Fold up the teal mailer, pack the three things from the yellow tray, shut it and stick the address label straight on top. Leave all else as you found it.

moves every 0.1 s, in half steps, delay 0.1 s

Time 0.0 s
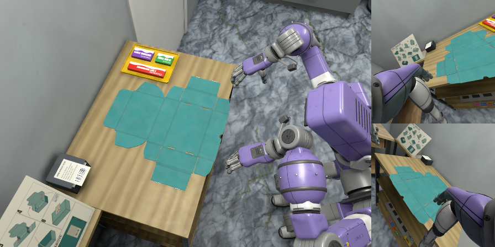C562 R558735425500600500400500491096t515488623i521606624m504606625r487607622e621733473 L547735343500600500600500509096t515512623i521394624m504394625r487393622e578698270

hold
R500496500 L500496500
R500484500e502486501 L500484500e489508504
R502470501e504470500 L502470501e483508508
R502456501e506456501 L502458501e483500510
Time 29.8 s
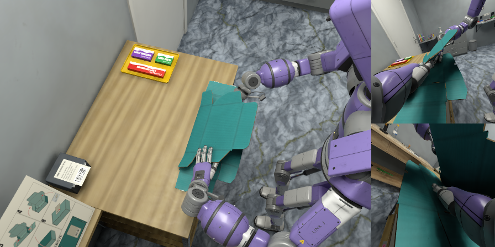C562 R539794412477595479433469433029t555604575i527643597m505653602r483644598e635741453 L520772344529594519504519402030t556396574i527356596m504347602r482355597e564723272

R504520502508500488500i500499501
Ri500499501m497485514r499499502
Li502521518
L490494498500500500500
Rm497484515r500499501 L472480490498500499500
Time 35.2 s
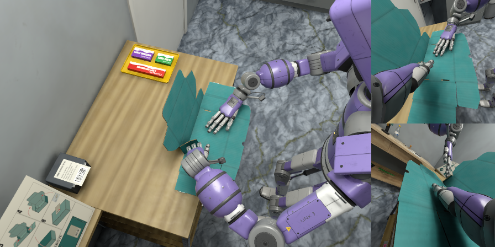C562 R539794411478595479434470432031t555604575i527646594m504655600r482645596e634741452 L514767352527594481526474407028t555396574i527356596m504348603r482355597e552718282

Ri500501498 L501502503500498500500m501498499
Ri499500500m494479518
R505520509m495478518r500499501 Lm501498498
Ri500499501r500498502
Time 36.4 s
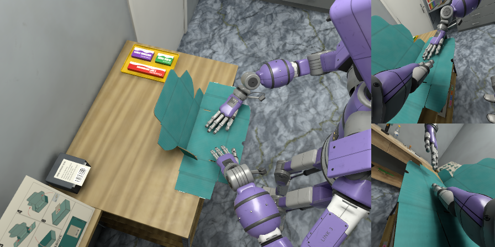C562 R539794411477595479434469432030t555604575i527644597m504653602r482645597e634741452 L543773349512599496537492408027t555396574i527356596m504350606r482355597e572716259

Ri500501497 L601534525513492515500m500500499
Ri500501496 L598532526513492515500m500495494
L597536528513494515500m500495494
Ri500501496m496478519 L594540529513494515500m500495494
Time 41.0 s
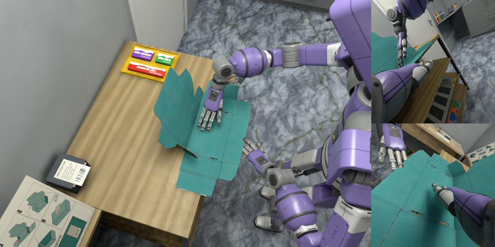C562 R529781420510599514454517413031t555604575i527643597m504656598r482644599e603730454 L568794366493599515546517413027t555396574i527356596m504350606r483357599e597736265

Rm499482518r500500499 L489448504498498499500
R507522503m499481518r499501499 L483448508498496499500r499498497
R507522503i500500501 L475450513497494501500e473502512
R507522503m499480519 L469456515498492499500e470508517
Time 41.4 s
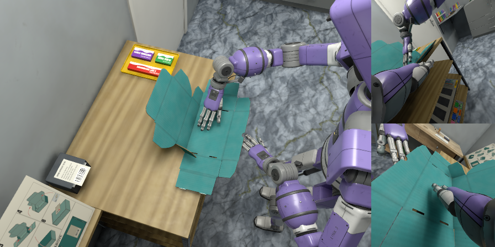C562 R529780420509599513454515412031t555604575i527644596m504656598r482645597e603730454 L566784367493599513548515414027t555396574i527356596m504350606r483357600e594736266

R509522504 L463462519496492498500r500496496e469512526
R509522504i500497503m499480519 L458472521495490498500
R507520505i501496504m500479520 L451480522496490500500r496495494
R509522504i503497502m503479520 L449490521496490498500r495491489
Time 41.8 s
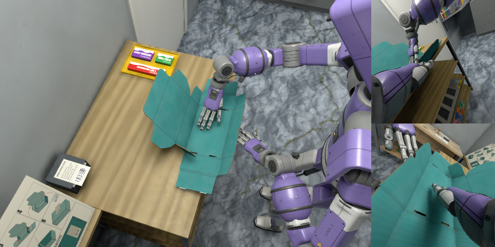C562 R528780420509599513453515413031t555604575i524644596m500655600r482645598e603730454 L560777370494599510553511416027t555396574i527356596m504350606r489361605e588739272

Ri504499501m504479519 L476496500498496499500r494489487
Rm508479519 L515500472498502499500m498496494
R516526503i505498502m510479519 L535506441498504499500r491489488
Ri506497503m510479519 L533510425500506500500m500497496r491491489
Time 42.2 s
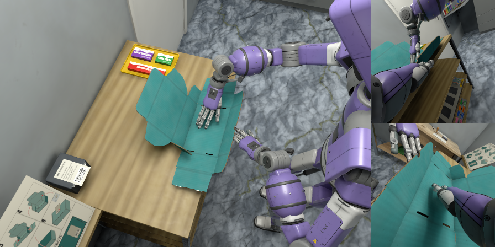C562 R528779421509599513452515413030t555604575i525645595m497654601r482645598e603730454 L559777368496600507553509416028t555396574i527356596m504350606r488357599e589736268

R514520502i504498503m511479519 L519518417500508500500r490493491
Ri501499501m508478519 L509522416498508499500r490494491
Ri498500500m509478518 L497522413498506499500r491495492
Ri497501499m508479518 L488518414498506499500r494497494
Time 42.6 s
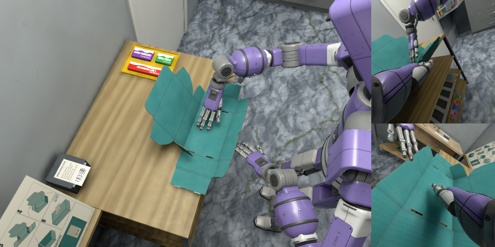C562 R528780420510598515453518413028t555604575i529642598m502653603r482645598e603729454 L563781351496600506548507413027t555396574i527356596m504350606r480351593e591720252

R510520507m508480516 L478512411498508499500
L473508414498508499500r497498496
Rm506482515 L469508416498508499500r498498496
L467508417498506499500r498499497
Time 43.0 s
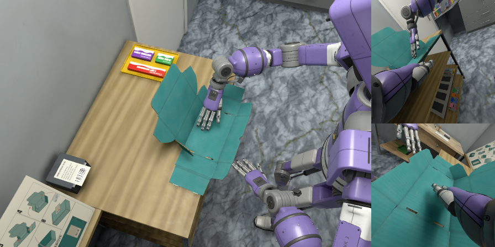C562 R528780420510598515454518413028t555604575i527643597m506651605r482645598e603729454 L559783333497600505543506410027t555396574i527356596m504350606r477352593e587700244

Rm504483514 L475504438500504500500r499499497
Rm503484514 L487502470r500499497
Lr501499497
Rm502485513 Lr505499499
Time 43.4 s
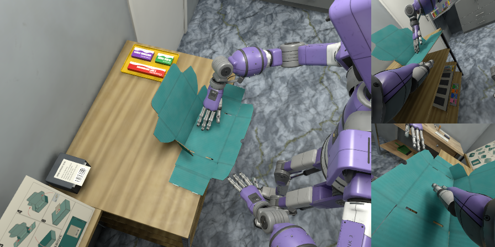C562 R528780421510598515454518413028t555604575i527643597m506652604r482645598e603729454 L555784323498600505540506409027t555396574i527356596m504350606r477354595e585692243

Lr505499499
R510522502m502485513 Lr504499499
R510526502
R509526504m502486513
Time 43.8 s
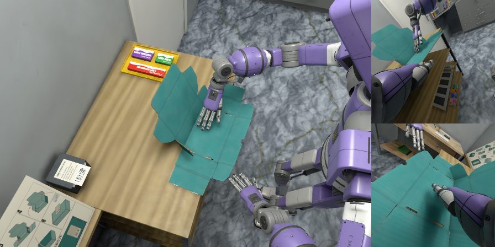C562 R528781421510598514454517413029t555604575i527643597m506652603r482645598e603730454 L555784323498600505540506409027t555396574i527356596m504350606r482355598e585692243

Rm501486513
hold
R508522501
hold
R508524501m500485514 L512512516502502501500
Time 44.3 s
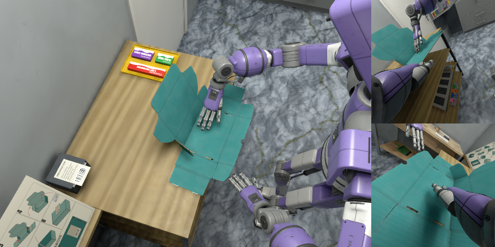C562 R529781421509599514454517413029t555604575i527643597m506653602r482645598e603730454 L556784323498600505540506409027t555396574i527356596m504350606r483355598e585692243

R508528501 L529528539505504502500
L535534559508504501500
R510530502 L527530571510502502500
Rm500485514 L516524577509502504500
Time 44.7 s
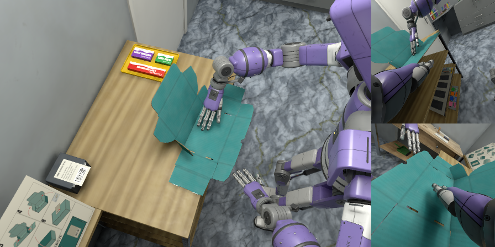C562 R529781421509599513454516413029t555604575i527643597m505653602r482645598e604730454 L561789332497600509538510408027t555396574i527356596m504350606r483355598e589706245

L513524580509504504500
Rm499484515 L510518581507504503500
R507528499 L509510583505502502500
R508530501 L508502576504502502500e500560544
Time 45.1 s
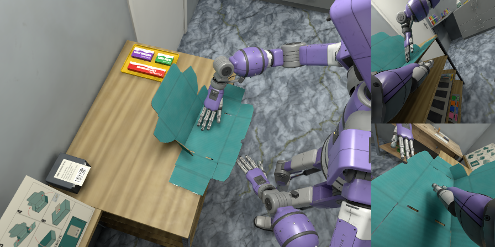C562 R529782421508599512454515413030t555604575i527643597m505654601r482645598e604730454 L564793349494599515536516408027t555396574i527356596m504350606r483355598e592722254

R508530501 L503496567
L498486545
Rm499483516 L493474521
R509530500m498483516 L490466507498498499500r500500499
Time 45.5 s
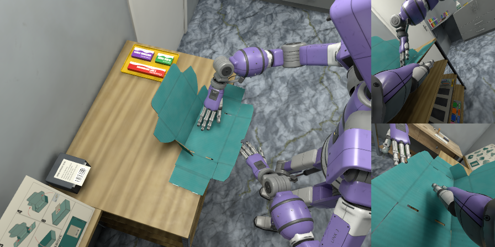C562 R529782421508599512454514412030t555604575i527643597m505655600r482645598e604730454 L565791361494599516535517408027t555396574i527356596m504350606r483355598e591729260

Rm498482517 L487462505r500501500
L484462506498496499500r499499498
L481464509498496499500
R507530499 L479464513498494499500
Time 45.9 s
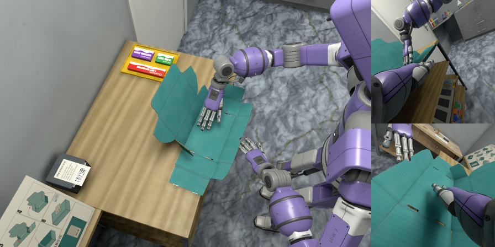C562 R529782421508599512454514412030t555604575i527643597m505655600r482645598e604730454 L563784362494599514537515408027t555396574i527356596m504350606r484360603e588729260

R507532499m498481517 L476464514500494500500r497494492
Rm498481518 L480474511500494500500r497492490
L489486506502498501500r496491488
Rm499480518 Lr496490487
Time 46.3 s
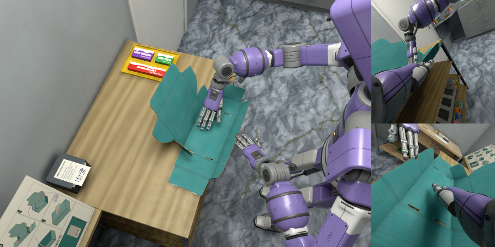C562 R528782421507599512454514412030t555604575i527643597m504655600r482645598e604730454 L560779363495599511540512409027t555396574i527356596m504350606r485363607e586730262

Rm499479519 Lr496490485
L492496503r495488484
R510532502m499479519 L482492507502498501500r496489483
Rm499478519 L468490514500496500500r496491486
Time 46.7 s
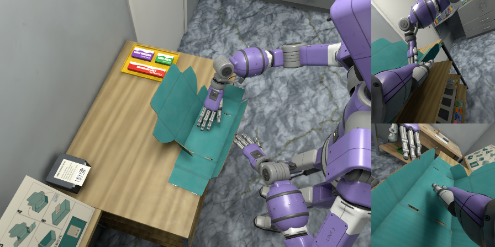C562 R528782421507599512454514412030t555604575i527643597m504655600r482645598e604730454 L560778363495599512540512409027t555396574i527356596m504350606r483359600e585730263

L458490521500494500500r496491487
R508532501m500478520 L455494522499494502500r495491487
Rm500477520 L455500522498494499500r495492491
L458504521498494499500r495495493
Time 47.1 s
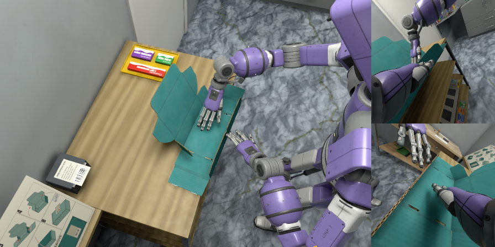C562 R528782421507599511454513412030t555604575i527643597m504655600r482645598e604730454 L552777368495599510543511411027t555396574i527356596m504350606r482352590e581732268

L469504517r496496495
Rm500476521 L483504508500496500500r496497498
L493504501r497499500
Rm500476521 Lm498496494r502503506
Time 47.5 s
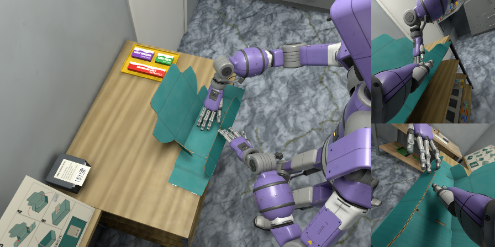C562 R528782421507599511454513412030t555604575i527643597m504655600r482645598e604731454 L548777370495599510545511411027t555396574i527356596m506350607r478347585e579734271

Lm497496494r503504507
Rm500475521 L507498494501500498500m497495493r504505508
L526490485501502498500m496495492r503505508
Rm500475522 L541488477501504498500m497496492r503505508
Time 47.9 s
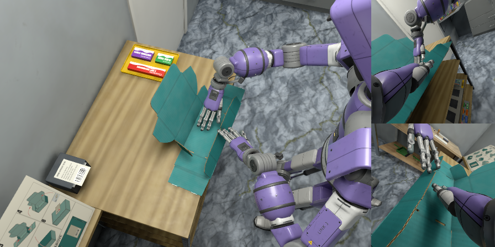C562 R528782421507599511454513412030t555604575i527643597m504654601r482645598e604730454 L550776369494599511545512411028t555396574i527356596m505349605r481349589e580733269

L545492472498506499500m498496493r503505508
Rm500474521 L545496467498506499500m499500497r503506509
Rm500475521 L543500467m501500500r502507509
L545504463m502502504r500506507
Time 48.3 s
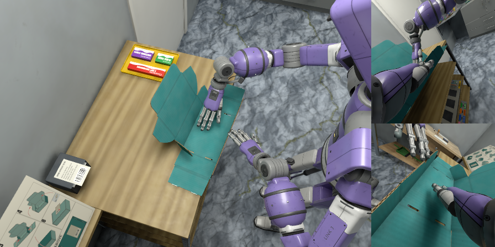C562 R528782421507599511454513412030t555604575i527643597m504654601r482645598e604731454 L559773363494599512541513410029t555396574i527356596m502346599r484353596e585728261

Rm500475521 L541504461m502502504r499505505
L522506451499502497500m501501502r498500499
L496512435497506497500r499497496
Rm500474521 L478518422495508498500m500499499
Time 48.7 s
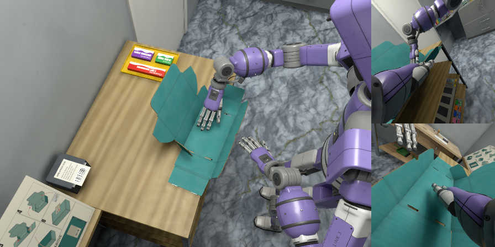C562 R528782421507599511454513412030t555604575i527643597m504654601r482645598e604731454 L565775352495599511540512409029t555396574i527356596m504347602r483357600e589718252

L470518419495508498500
L465520426496508498500
L458520431496508498500
L452522435496508498500
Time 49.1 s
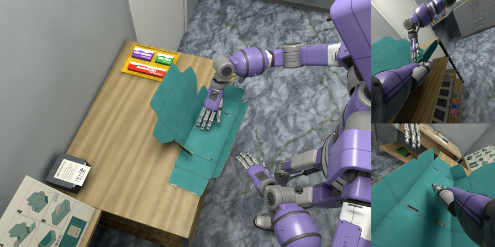C562 R528782420507599511454513412029t555604575i527643597m504653602r482645598e604731454 L560778338496600509535509407029t555396574i527356596m504347602r483356598e585700245

Rm499474520 L447522433495508498500
L446522434495508498500
L446520439497506497500
L459514455498504499500
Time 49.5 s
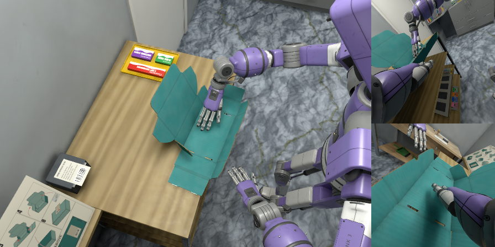C562 R528782420507599511454513412029t555604575i527643597m504653602r482645598e604731454 L550782325498600506530506405029t555396574i527356596m504347602r483356598e582692244

Rm500474521 L478508480
hold
hold
hold
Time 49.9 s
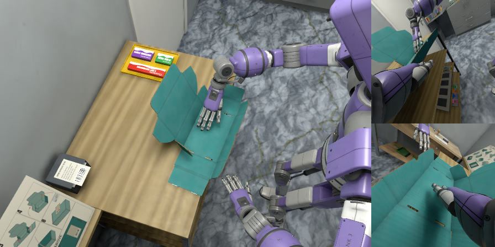C562 R528782420507599511454513412029t555604575i527643597m504653602r482645598e604731454 L546783320498600505529506404029t555396574i527356596m504347602r483356598e581692244

hold
L476494505496504498500
L452486509493508497500
L440478513493512497500
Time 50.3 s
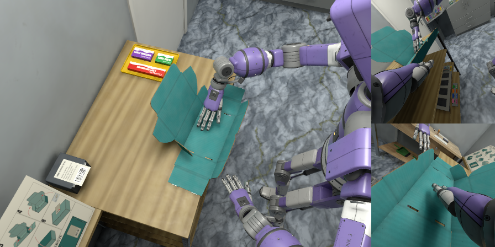C562 R528782420507599511454513412029t555604575i527643597m504653602r482645598e604731454 L543782321498600504527504404029t555396574i527356596m504347602r483356598e580694245

Rm500474521 L443474514493512497500
Rm500475521 L443470514490514498500
L446470518490516498500r499499499
L446470522487524499500r498499499
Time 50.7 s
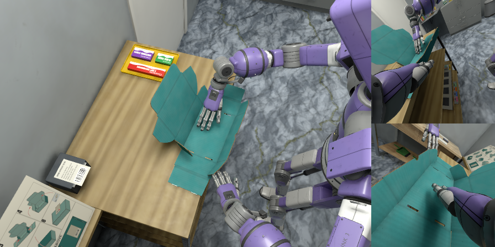C562 R528782421507599511454513412030t555604575i527643597m504654601r482645598e604731454 L531776324501600496516496401029t555396574i527356596m504347602r484356598e575699249

Rm500475521 L449470526485530500500
L455474528485532500500r498499499
L458476530485534500500r500499499
L463480529487534501500
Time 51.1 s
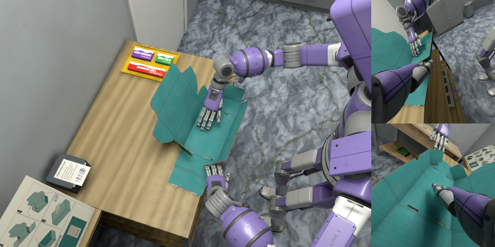C562 R528782421507599511454513412030t555604575i527643597m504654601r482645598e604730454 L523771328499599487496487401028t555396574i527356596m505348603r482355597e565706258

L465484530486534502500m499498498r501500500
L468484534486534502500e450508552
L469486535488534503500m499498498
L474486539489534504500m499498497
